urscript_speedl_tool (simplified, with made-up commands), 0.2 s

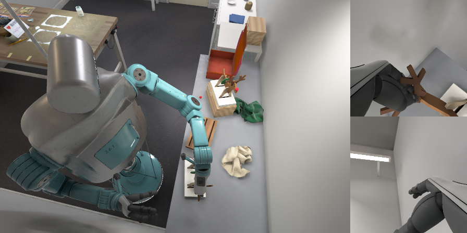R -67 679 50, 99 -4 15, 6 -80 -59, 96, tips 15 -12 123, 21 106 124, 4 106 125. L 126 877 128, 18 98 7, 10 -9 99, 0, tips 16 -39 123, 19 -54 125, 5 -52 125. Base. Camera 1108, 1 86 50, 100 -1 0

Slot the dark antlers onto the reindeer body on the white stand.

right: speedl(in_tool([0.000, 0.000, 0.000, 0.00, 0.00, 0.00]), a=5)
right: rq_move(0)
right: set_thumb([0.000, 0.000, 0.000])
right: set_index([0.000, 0.000, 0.000])
right: set_middle([0.000, 0.000, 0.000])
left: speedl(in_tool([0.005, -0.001, 0.022, 0.00, 0.00, 0.00]), a=5)
left: rq_move(255)
left: set_thumb([0.000, 0.000, 0.000])
left: set_index([0.000, 0.000, 0.000])
left: set_middle([0.000, 0.000, 0.000])
set_base([0.000, 0.000, 0.00])
